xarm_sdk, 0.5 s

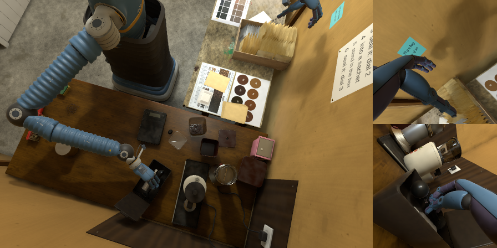R 462 -863 776, 36 -47 -81, 83 -22 50, 3, tips 15 31 144, 23 49 142, 5 50 142, -11 48 137. L 874 -13 1158, 0 0 -100, -100 0 0, 116, tips 15 27 139, 23 -111 142, 6 -111 142, -11 -112 137. Camera 600 -772 1982, -5 22 -97, 96 28 1
right.set_servo_cartesian([461.6, -863.4, 775.6, 148.0, 17.8, 64.1])
right.set_gripper_position(21)
right.move_thumb(15.1, 31.4, 144.0)
right.move_index(23.4, 48.7, 142.1)
right.move_middle(5.3, 49.9, 142.4)
right.move_ring(-10.6, 47.7, 136.8)
left.set_servo_cartesian([873.9, -13.1, 1158.0, 179.9, 0.1, -90.0])
left.set_gripper_position(850)
left.move_thumb(15.1, 26.8, 138.8)
left.move_index(23.1, -110.9, 142.2)
left.move_middle(6.0, -110.8, 142.1)
left.move_ring(-10.5, -111.5, 137.5)

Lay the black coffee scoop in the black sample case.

right.set_servo_cartesian([461.1, -863.6, 768.2, 147.9, 17.8, 64.1])
right.set_gripper_position(0)
right.move_thumb(15.0, 36.4, 144.0)
right.move_index(22.5, 45.7, 141.1)
right.move_middle(5.3, 47.9, 141.4)
right.move_ring(-10.5, 46.7, 136.4)
left.set_servo_cartesian([873.4, -13.2, 1158.4, 179.9, 0.1, -90.0])
